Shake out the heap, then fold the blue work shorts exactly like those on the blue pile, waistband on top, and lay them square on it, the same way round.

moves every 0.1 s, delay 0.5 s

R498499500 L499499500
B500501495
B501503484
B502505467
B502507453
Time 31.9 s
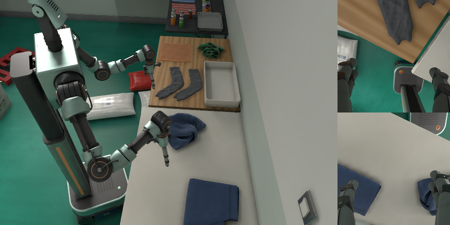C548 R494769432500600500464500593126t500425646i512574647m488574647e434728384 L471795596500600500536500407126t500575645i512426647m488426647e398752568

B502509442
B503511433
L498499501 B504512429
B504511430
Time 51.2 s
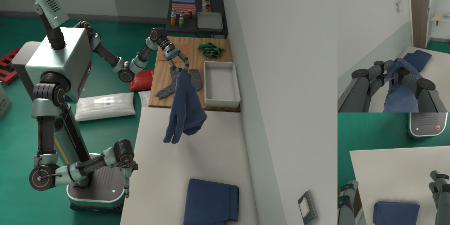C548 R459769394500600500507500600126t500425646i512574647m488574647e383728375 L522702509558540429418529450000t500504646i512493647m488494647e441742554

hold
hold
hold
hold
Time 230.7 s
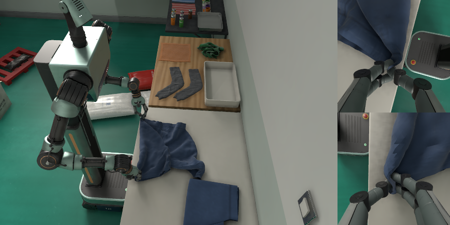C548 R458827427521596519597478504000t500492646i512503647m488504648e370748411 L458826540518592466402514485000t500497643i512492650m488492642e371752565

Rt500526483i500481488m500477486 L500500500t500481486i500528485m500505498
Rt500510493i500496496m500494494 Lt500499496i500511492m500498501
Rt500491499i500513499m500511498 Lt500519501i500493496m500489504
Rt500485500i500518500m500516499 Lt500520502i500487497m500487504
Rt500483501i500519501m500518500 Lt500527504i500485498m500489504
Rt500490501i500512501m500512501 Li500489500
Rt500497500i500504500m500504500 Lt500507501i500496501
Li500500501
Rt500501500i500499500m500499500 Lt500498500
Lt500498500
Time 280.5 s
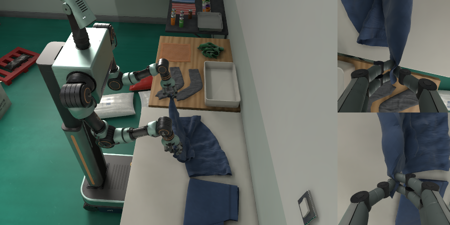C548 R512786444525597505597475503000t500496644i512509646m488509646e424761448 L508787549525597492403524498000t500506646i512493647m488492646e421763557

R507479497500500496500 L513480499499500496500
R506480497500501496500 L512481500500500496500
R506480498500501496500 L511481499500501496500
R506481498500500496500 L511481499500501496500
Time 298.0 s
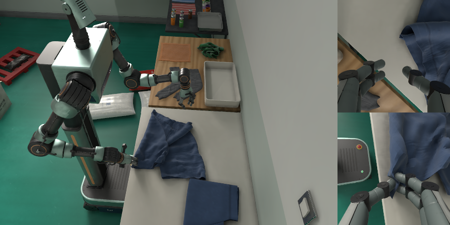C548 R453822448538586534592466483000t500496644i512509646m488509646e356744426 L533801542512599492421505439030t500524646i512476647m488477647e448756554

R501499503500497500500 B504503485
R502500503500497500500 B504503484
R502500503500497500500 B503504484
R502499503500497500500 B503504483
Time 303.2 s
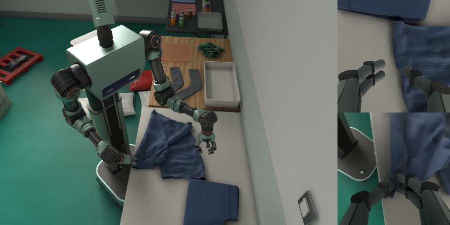C548 R453822448538586534592466483000t500496644i512509646m488509646e376758484 L554801454504599486400505505030t500524646i512476647m488477647e497756519

L499502493t500506500i500494500m500494500
L498505487t500509500i500492500m500491500
L497507483i500492500
L497508482
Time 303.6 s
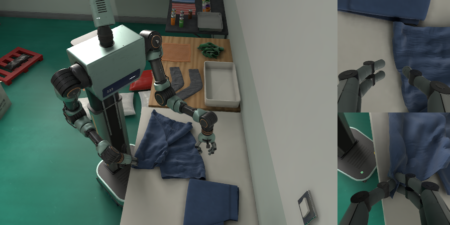C548 R453822448538586534592466482000t500496644i512509646m488509646e376758485 L555801454504599486400505506030t500524646i512476647m488477647e498756519

L498510483
L498511483
L497514484500501500500
L498515485
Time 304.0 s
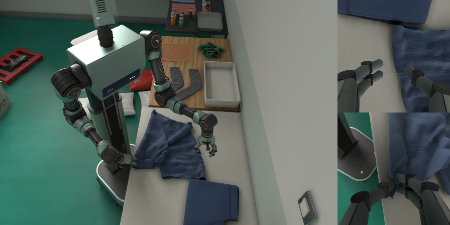C548 R453822448538586534592466482000t500496644i512509646m488509646e376758485 L554803450504599486400505506042t500530646i512471647m488471647e498755516

L498517487
L498517490
L498517492
L499518494
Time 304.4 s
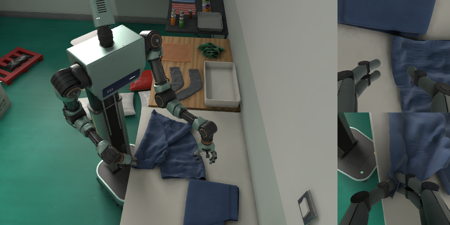C548 R453822448538586534592466482000t500496644i512509646m488509646e376758485 L554808442504599486400505506048t500533646i512468647m488468647e498753510

L499518496
L500517497
L499516498
L500514499
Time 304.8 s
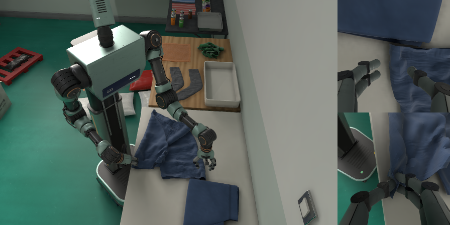C548 R453822448538586534592466482000t500496644i512509646m488509646e376758485 L553816437504599486400504507048t500533646i512468647m488468647e500750506

L499509500
hold
hold
hold
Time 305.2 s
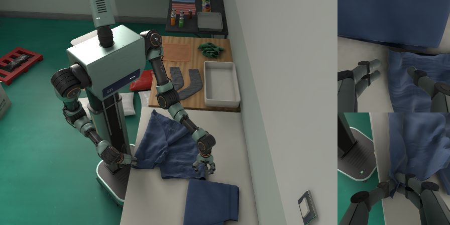C548 R453822448538586534592466482000t500496644i512509646m488509646e376758485 L553824435504599486400504507048t500533646i512468647m488468647e502748503

hold
hold
hold
L500500501
L500502500
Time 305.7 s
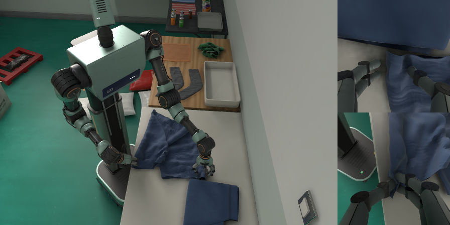C548 R453822448538586534592466482000t500496644i512509646m488509646e376758485 L553827434504599486400505506048t500533646i512468647m488468647e503746502

L500502500
L500502500
hold
L499502501
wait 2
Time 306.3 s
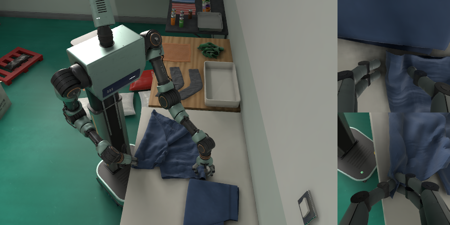C548 R453822448538586534592466482000t500496644i512509646m488509646e376758485 L553828434504599486400505507048t500533646i512468647m488468647e504746502

hold
L500502501500500499500t500495500i500506499m500506499
hold
Li500505500m500505500
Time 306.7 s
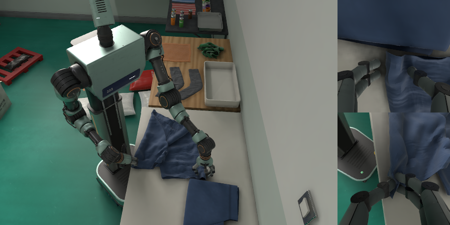C548 R453822448538586534592466482000t500496644i512509646m488509646e376758485 L553828434503599486400504507048t500533645i512468647m488468647e504745502

Lt500495500i500504500m500505500
Li500504500m500504500
Lt500496500i500505500m500505500
Lt500496500i500505500m500505500
Lt500496500i500504500m500505500
Lt500496500i500505500m500505500
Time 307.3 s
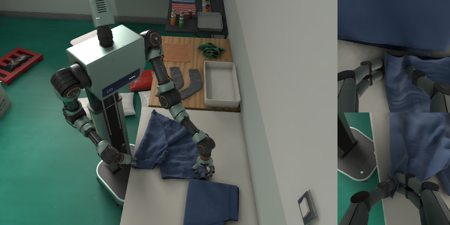C548 R453822448538586534592466482000t500496644i512509646m488509646e376758485 L553828434503599486400504507040t500530645i512473646m488473646e505745502

Lt500496500i500505500m500505500
Lt500496500m500505500
Lt500496500i500505500m500505500
Lt500496500i500505500m500505500
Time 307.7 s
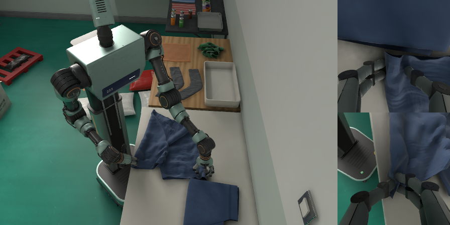C548 R453822448538586534592466482000t500496644i512509646m488509646e376758485 L553828434503599486400504507032t500527645i512478646m488478646e505745501

Lt500496500i500505500m500505500
L499502502t500496500i500505500m500505500
Lt500496500i500505500m500505500
Lt500496500i500505500m500505500
